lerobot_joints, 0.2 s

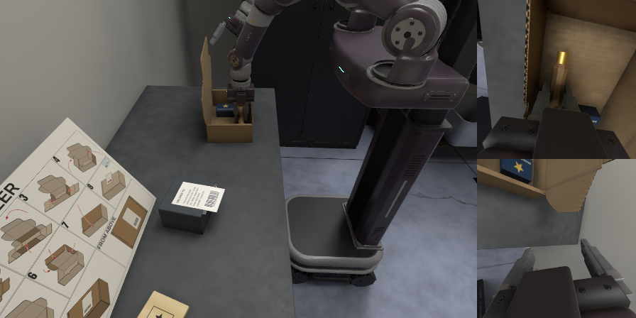R joints 31 37 24 97 -84 -35 -55, 527 -318 191, 60 30 -74, 67 31 67, 88. L joints -34 61 24 67 0 29 127, 439 -67 29, -1 1 -100, 100 6 -1, 26. Torso joints 779. Base. Camera 406 834 604, 4 -75 -66, -100 -4 0
{"right_j1.pos": 30.6, "right_j2.pos": 36.7, "right_j3.pos": 24.3, "right_j4.pos": 97.0, "right_j5.pos": -83.9, "right_j6.pos": -34.8, "right_j7.pos": -55.0, "right_grip.pos": 94, "left_j1.pos": -34.1, "left_j2.pos": 61.4, "left_j3.pos": 23.6, "left_j4.pos": 67.1, "left_j5.pos": -0.1, "left_j6.pos": 28.6, "left_j7.pos": 127.4, "left_grip.pos": 28, "t1.pos": 778.7, "forward.pos": 0.0, "left.pos": 0.0, "turn_left.pos": 0.0}

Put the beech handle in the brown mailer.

{"right_j1.pos": 30.7, "right_j2.pos": 36.7, "right_j3.pos": 24.3, "right_j4.pos": 97.0, "right_j5.pos": -84.0, "right_j6.pos": -34.9, "right_j7.pos": -55.0, "right_grip.pos": 94, "left_j1.pos": -34.0, "left_j2.pos": 63.1, "left_j3.pos": 23.6, "left_j4.pos": 65.9, "left_j5.pos": -0.1, "left_j6.pos": 27.9, "left_j7.pos": 127.4, "left_grip.pos": 17, "t1.pos": 778.8, "forward.pos": 0.0, "left.pos": -0.1, "turn_left.pos": 0.0}
